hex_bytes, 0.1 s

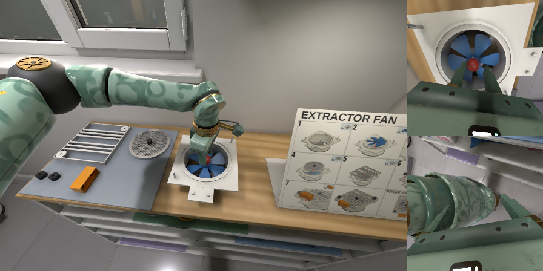R 223 676 -76, -49 83 26, 80 31 51, 110. L 8 394 310, 1 100 2, -41 2 -91, 39. Base. Head 7 44. Camera 1285, 0 70 72, 100 0 0

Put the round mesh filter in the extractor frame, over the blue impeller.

8008008008008008000007CC7EF7C68A087179EA44800800800800800
